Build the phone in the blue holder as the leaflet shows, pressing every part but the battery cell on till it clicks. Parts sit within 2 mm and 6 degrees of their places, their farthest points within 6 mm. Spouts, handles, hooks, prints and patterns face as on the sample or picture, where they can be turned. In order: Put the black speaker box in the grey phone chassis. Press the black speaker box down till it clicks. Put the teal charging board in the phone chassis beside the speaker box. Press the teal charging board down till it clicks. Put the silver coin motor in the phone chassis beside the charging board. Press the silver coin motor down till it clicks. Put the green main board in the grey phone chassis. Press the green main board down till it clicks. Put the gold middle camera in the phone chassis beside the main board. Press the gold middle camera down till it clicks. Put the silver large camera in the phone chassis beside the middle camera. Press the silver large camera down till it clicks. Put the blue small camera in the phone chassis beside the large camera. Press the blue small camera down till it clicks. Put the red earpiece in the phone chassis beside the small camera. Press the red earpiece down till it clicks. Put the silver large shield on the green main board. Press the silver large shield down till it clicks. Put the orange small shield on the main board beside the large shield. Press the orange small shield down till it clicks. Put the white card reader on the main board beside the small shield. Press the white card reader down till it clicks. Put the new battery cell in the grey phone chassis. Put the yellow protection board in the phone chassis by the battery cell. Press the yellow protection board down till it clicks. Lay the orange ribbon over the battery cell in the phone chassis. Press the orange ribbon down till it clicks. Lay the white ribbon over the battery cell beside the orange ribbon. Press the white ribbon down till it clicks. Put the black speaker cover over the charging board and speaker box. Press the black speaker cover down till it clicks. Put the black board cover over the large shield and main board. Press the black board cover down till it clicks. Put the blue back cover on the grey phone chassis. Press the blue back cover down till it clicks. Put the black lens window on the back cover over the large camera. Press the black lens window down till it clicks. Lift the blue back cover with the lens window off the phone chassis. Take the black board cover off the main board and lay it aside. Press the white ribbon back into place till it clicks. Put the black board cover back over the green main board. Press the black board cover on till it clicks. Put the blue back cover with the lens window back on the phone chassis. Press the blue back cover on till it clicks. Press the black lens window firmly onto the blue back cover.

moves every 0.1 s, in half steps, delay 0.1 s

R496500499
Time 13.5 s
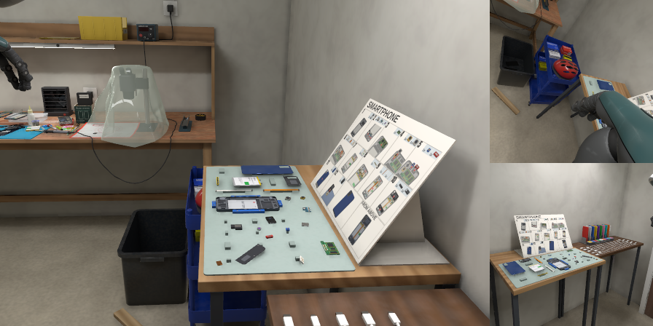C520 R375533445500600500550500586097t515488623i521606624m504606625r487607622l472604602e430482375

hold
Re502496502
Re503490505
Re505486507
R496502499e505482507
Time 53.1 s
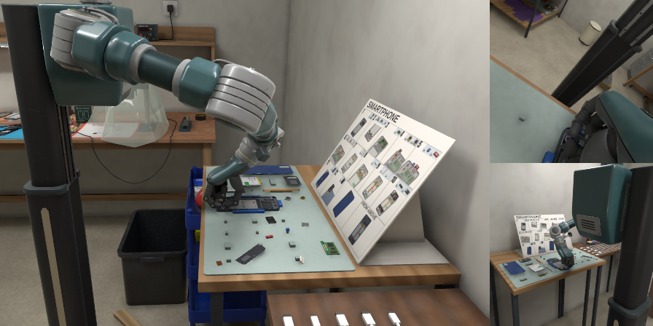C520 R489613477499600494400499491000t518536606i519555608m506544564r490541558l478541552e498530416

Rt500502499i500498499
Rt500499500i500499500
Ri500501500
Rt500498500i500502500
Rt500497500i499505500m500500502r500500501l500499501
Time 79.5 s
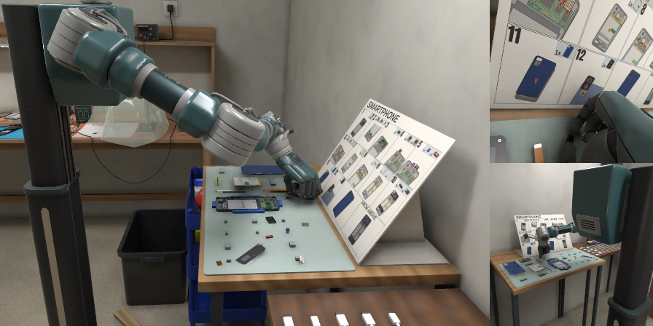C520 R543614496505600503585498448005t518533606i518562608m506543575r490540566l479539560e495550430

hold
Rt500497500m500500499
Rt500500498i500497498m500500497r500501498l500500498
R498496502i500497498r501500497
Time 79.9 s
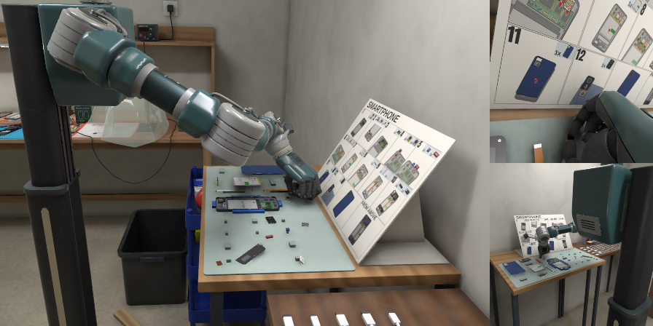C520 R543614496505600503585498448000t518535606i519558608m506543575r490540566l479539560e495550430

R498490502t500503498i500496498m500500497l501500497
R474480495500480500500m500500497r500500497
R428474485500446500500m500500497r500500497l501501497e490476421
R387480475500420500500m500500497r500500497e476468388
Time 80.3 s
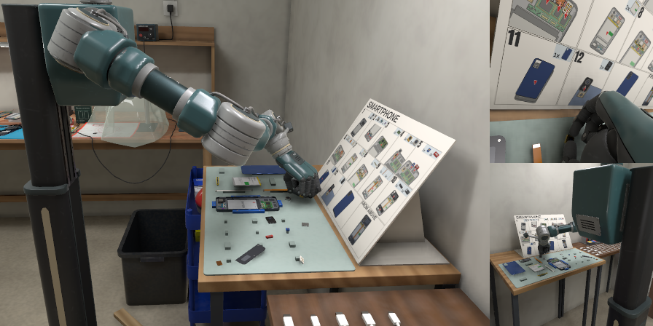C520 R541612496504600503587498451000t517535606i519557607m507543571r490540563l479539557e495549428

R371498472500412502500m500500497r500500497l500500498e464470384
R396508479500428502500m500500497r500501498l500500498e467478415
R445508492500462502500
R486502501500488500500m500501498r499501499l500501498
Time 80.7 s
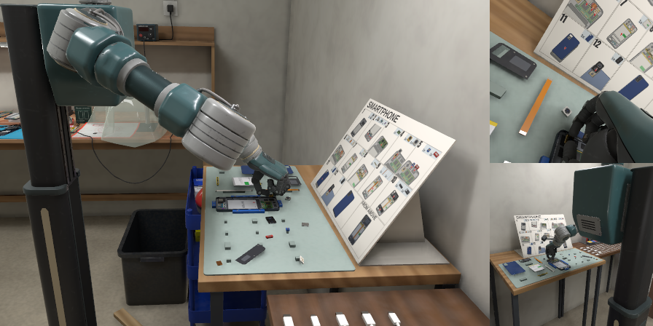C520 R519611490502600504600498503000t517535606i519557608m507544567r490540559l479540554e489543407

hold
hold
Rm500500499r500501499
hold
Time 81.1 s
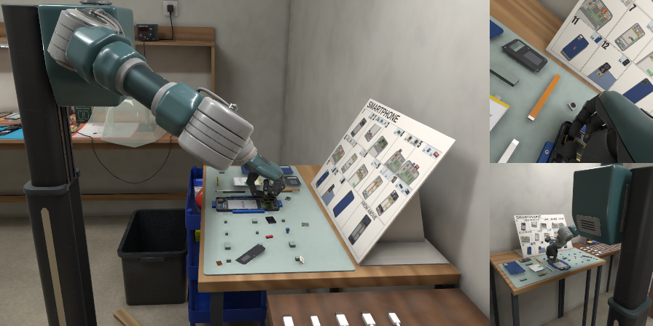C520 R518611491502600504600498509001t517535606i519557608m507544565r490541558l478541553e489543406

R498502502500502500500
R500508502500506500500
R500510502500508500500
R500510502
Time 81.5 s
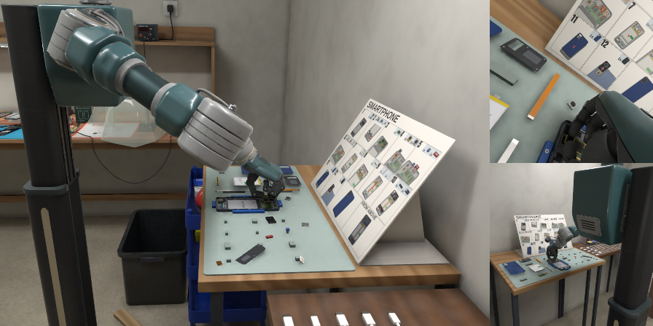C520 R518612490502600505600498507001t517535606i519557608m507544564r490542558l479541552e489543406

hold
R498502502
hold
hold
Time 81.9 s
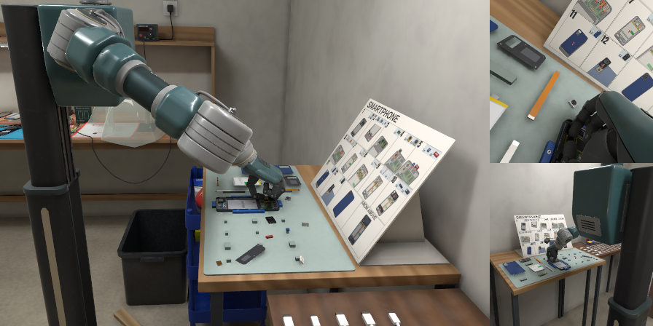C520 R518613490502600505600498505001t517535606i519557608m507544564r490542558l479541552e489545406

Rt500502499i500498499
Rt500499500i500499500
Ri500501500
Rt500498500i500502500
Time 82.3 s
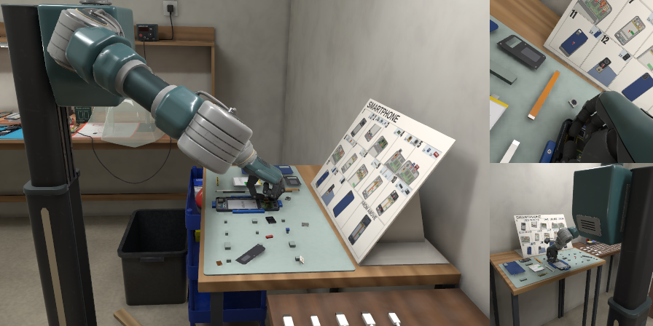C520 R518613490502600505600498505002t517534606i519557608m507544564r490542558l479541552e489545406

Ri500503500
Ri499504500m500499504r500500503l500500502
Rm500500506r500500504l500499503
Rm500500506r500499503
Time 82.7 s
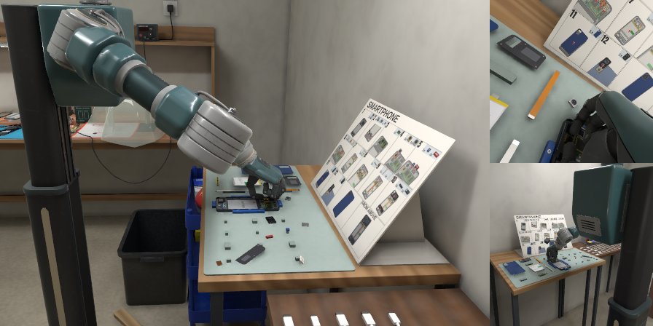C520 R518613490502600505600498505005t517533606i518560608m507544566r490542559l478541553e488545406

Rm500500506r500500502
Rt500500501r500500502l500500502
Rr500500502
R498496502t500497500i500503500r500500502
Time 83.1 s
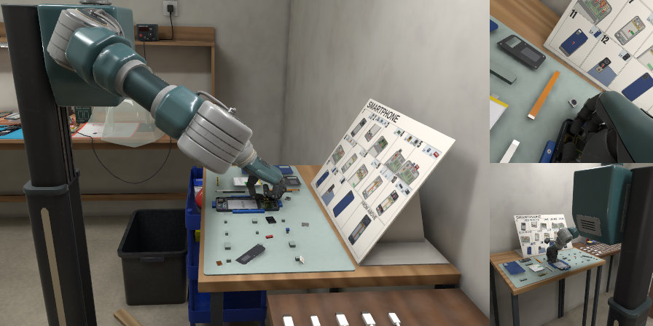C520 R518613490502600505600498505006t517532606i518561608m507543573r490541562l478540556e488545406

R498482502t500491501i499509500r500500502l500500502
R498468502t499487501i498513500r500500502
R489468502503500505500t498484504i498516504
R480480500506500511500t497486507i498514507m500500501r500499501l501500501
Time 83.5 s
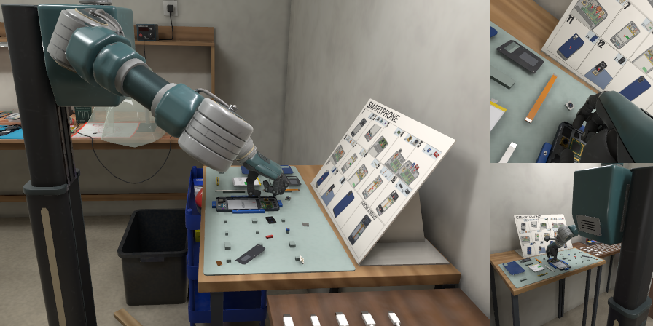C520 R518609491502600505600498505021t517522607i517572608m507543574r490541565l478540558e489543406

R467492500507500518500t498491505r500499501
R464498499509500520500t499495503e491492482
R467500502509500518500l500499501e493492484
R476500500506500511500
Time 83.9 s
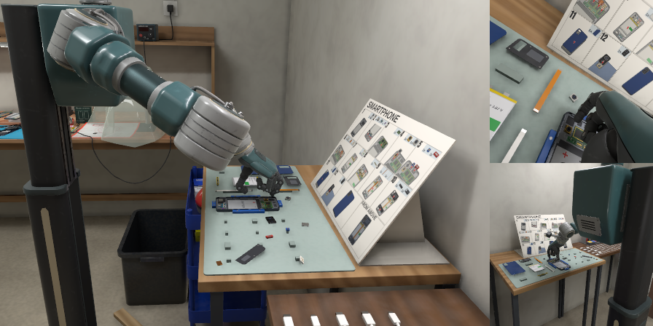C520 R511607490490599511599510505039t515510613i515584615m507543574r490540566l479540559e488542403

R486498501503500507500
hold
hold
hold
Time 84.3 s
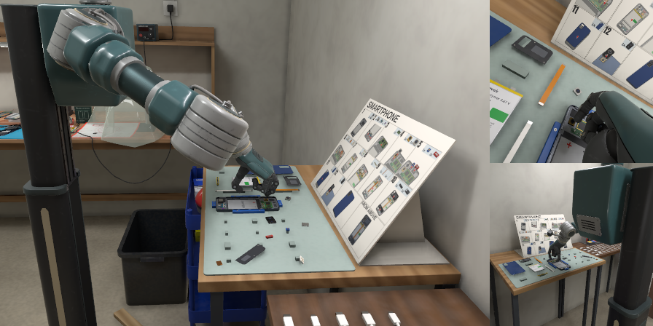C520 R509607490485598513599514505039t515510614i515584615m507543574r490540566l478539560e487541401

R498506502500502500500
R497512504
R497518504
R497520504
R498524502499500504500
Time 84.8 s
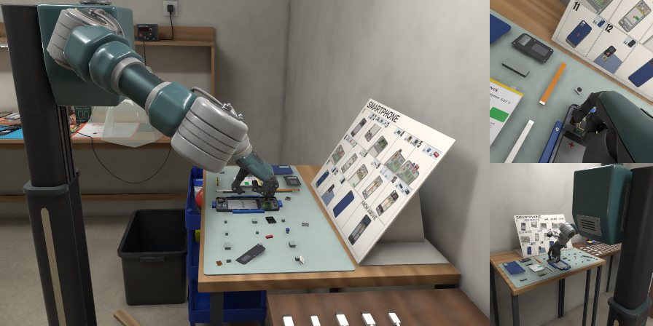C520 R509609491486598513599514504039t515510614i515583614m507543574r490540566l478539560e487542402

R496528501499500508500
R494526501
Ri499504504
Ri499506505
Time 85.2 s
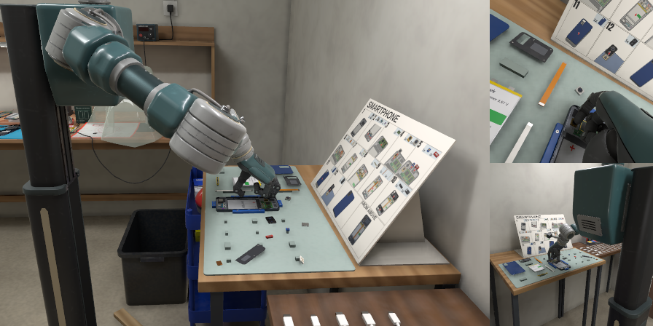C520 R510610491486598513599514504037t515510614i515580611m507543574r490540566l478539560e487543402

Ri499507506
Ri499508506
R488510500t502507493i501497497
R488488500t502512493i502491496
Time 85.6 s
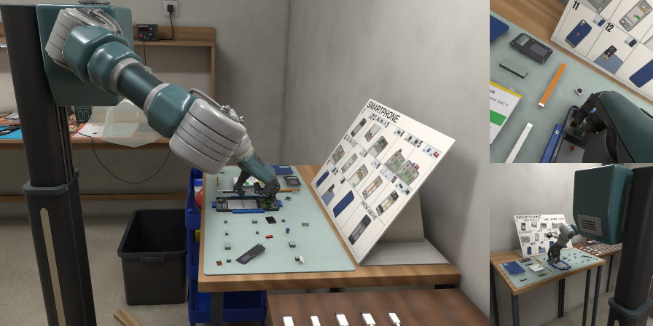C520 R510610491486598513599513504037t515510613i515579613m507543574r490540566l478539560e487543402

R496476501499494506500t502512494i502490495e505478493
R508472503500484500500t501510498i501492498e508470491
R519486506499466496500t501509499i501494499
R533496508497448493500i500495500
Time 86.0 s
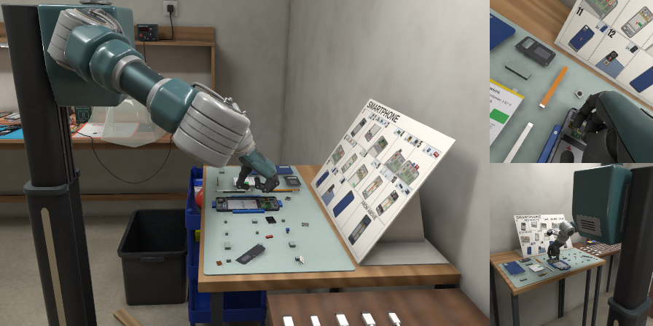C520 R510607491483598511598515511018t517524607i517569608m507543574r490540566l478539560e488540401

R545498510498434489500t500501500i500498499
R549500511500428488500t500502498i502491496m500500498r500500498l501501498
R549500511500424488500t500498500i500498500m499500500r500500501l501500500e514452499
R549498511502424488500t500500499i500499500r500500501e523446510
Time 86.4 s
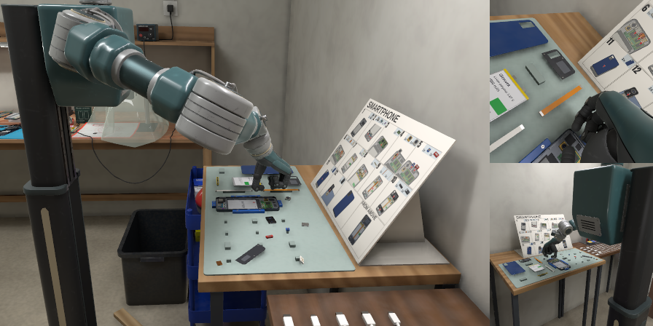C520 R519607492487599503584510554010t517529606i518562606m507543573r490540565l479539559e489534400

R545502512504430489500t501509497i501493498m500500499r500500499l500500499e525450519
R539512511506440491500t500501501i499501501m500500501r499500500l500501500e526454525
R533516508505448493500t500503500i500498500m500500499r500500499e526464533
R529518507505456493500t500497502i499505502m500500501r500500501l500500501e517488528
